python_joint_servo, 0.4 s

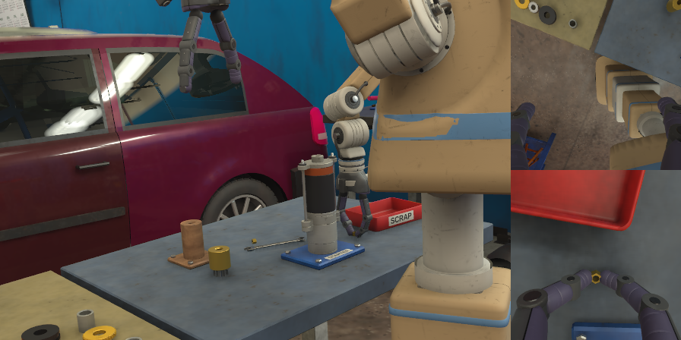R joints 85 54 -124 112 -54 -17 -12, 283 -357 16, 0 0 -100, -91 40 0, 6, tips 0 -12 145, 0 11 147. L joints 159 28 -123 115 -71 54 -102, 301 239 426, 0 0 -100, 0 -100 0, 126, tips 0 75 146, 0 -74 147. Torso joints 561. Base. Camera -158 1050 470, 43 -88 -19, -90 -43 -7
right.servo_j([1.477, 0.943, -2.171, 1.963, -0.944, -0.303, -0.215])
right.gripper.move(0.006)
right.move_thumb(0.000, -0.012, 0.145)
right.move_index(0.000, 0.011, 0.147)
left.servo_j([2.774, 0.493, -2.142, 2.006, -1.239, 0.950, -1.776])
left.gripper.move(0.126)
left.move_thumb(0.000, 0.075, 0.146)
left.move_index(0.000, -0.074, 0.147)
torso.move(0.561)
base.move(0.000, 0.000, 0.000)

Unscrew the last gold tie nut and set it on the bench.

right.servo_j([1.476, 0.942, -2.172, 1.961, -0.942, -0.304, -0.216])
right.gripper.move(0.011)
right.move_thumb(0.000, -0.015, 0.146)
right.move_index(0.000, 0.015, 0.147)
